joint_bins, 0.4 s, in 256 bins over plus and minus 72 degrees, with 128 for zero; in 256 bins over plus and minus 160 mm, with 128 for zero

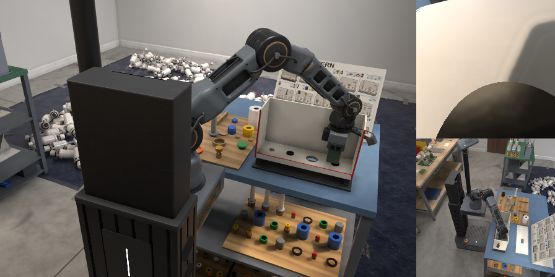R joints 52 43 86 0 52 40, 381 -414 82, 0 0 -100, -100 4 0, 27. Torso joints 483. Base. Camera -730 -365 701, 83 29 -48, 35 -94 3

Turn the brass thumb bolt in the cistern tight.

129 128 129 128 128 72 114 128 128 128 128
